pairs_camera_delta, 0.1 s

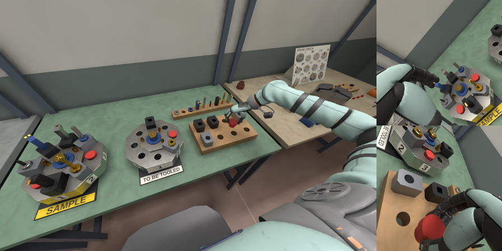R 218 -21 609, -1 67 74, -95 -24 20, 35, tips 13 15 105, 21 62 106, 5 62 105. L -394 69 138, -2 68 74, 33 70 -63, 81, tips 13 10 103, 18 -89 104, 3 -90 105. Base. Head -19 44. Camera 1432, 2 -67 -74

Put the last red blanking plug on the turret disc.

R: position x=-55 y=+4 z=-22 rotation rx=-0.2 ry=-0.5 rz=+0.3 grip=-15 thumb thumb_x=+1 thumb_y=+22 thumb_z=-5 index index_x=-2 index_y=-12 index_z=-2 middle middle_x=+0 middle_y=-10 middle_z=-3 | L: position x=+0 y=+0 z=+0 rotation rx=+0.1 ry=+0.1 rz=-0.1 | base forward=+0 left=+0 turn_left=+0.0
